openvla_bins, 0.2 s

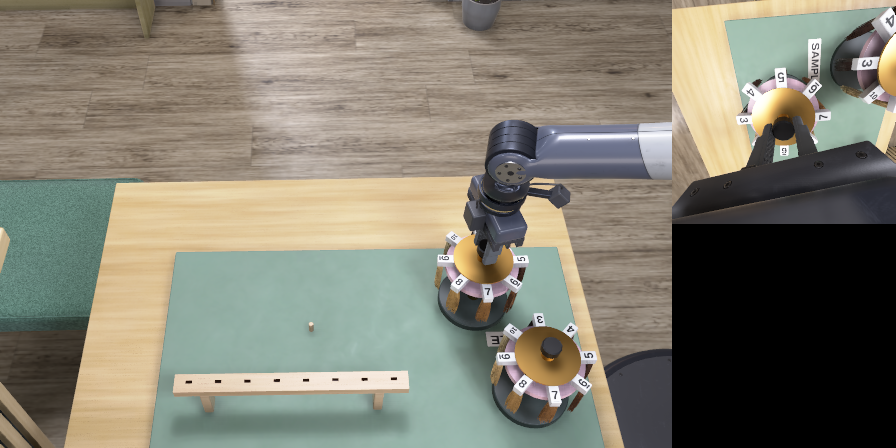R 237 38 1181, 0 60 80, 24 78 -58, 28. Base. Camera 1144, 0 -60 -80

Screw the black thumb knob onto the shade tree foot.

128 131 132 128 133 136 42 128 128 128
